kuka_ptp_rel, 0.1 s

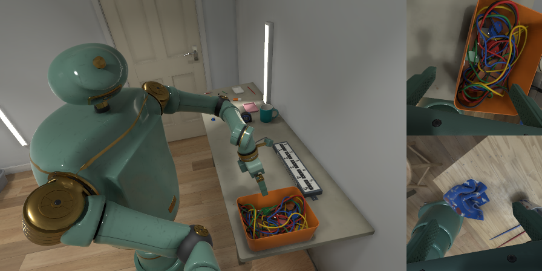R joints 55 -18 58 110 54 157 38, 388 -418 207, 0 0 -100, 0 -100 0, 110. L joints 57 42 -66 120 89 -112 130, 425 160 180, 26 -6 -96, 40 -90 16, 110. Torso joints 422. Base. Camera 453 -424 839, -28 76 -59, 96 24 -14

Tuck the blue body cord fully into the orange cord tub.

L: PTP_REL {A1 -1.83, A2 2.85, A3 1.23, A4 2.18, A5 -2.32, A6 2.96, A7 -5.16}
